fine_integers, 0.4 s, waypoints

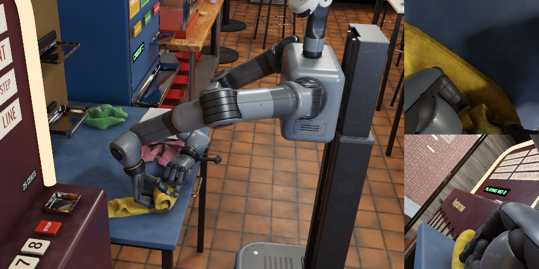R 449 256 803, 23 62 -75, 24 71 66, 0, tips 24 43 81, 23 47 124, 6 44 75, -13 40 67. L 481 268 789, -85 -6 -51, -51 -6 86, 4, tips 14 -24 122, 23 -43 122, 6 -45 123, -13 -47 121. Base. Camera 279 1497 1705, 6 -87 -48, -100 -9 3
44908,25585,80331,4724,27831,10560,0,2372,4336,8070,2346,4687,12372,560,4413,7533,-1312,4044,6677,48113,26812,78877,16599,-15128,-8733,353,1387,-2367,12248,2312,-4280,12208,560,-4459,12306,-1259,-4726,12088,0,0,0

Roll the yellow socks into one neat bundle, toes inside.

44894,25588,80335,4723,27830,10559,0,2378,4381,8012,2354,4584,12388,560,4411,7522,-1296,4057,6671,48053,26835,79784,16595,-15122,-8739,2173,1714,-2545,12329,2534,-6739,12484,560,-6772,12510,-1463,-6571,12187,3,0,-2
